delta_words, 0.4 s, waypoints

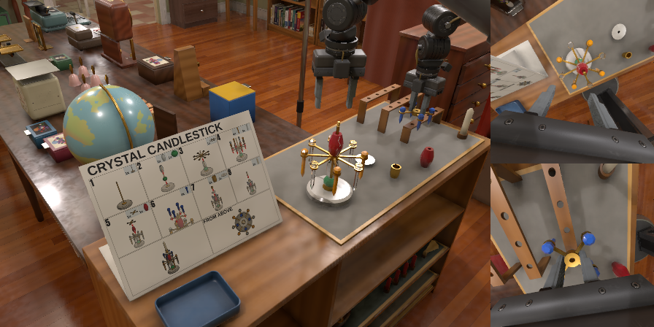R 558 611 1204, 0 100 0, 64 0 -77, 27. L 206 425 880, 0 100 -1, 100 0 -1, 62. Camera 728, 0 56 83, 100 1 0

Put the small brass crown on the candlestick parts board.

R left 1 down 33 tipaway 0 close 6 L right 25 down 29 away 27 cw 5
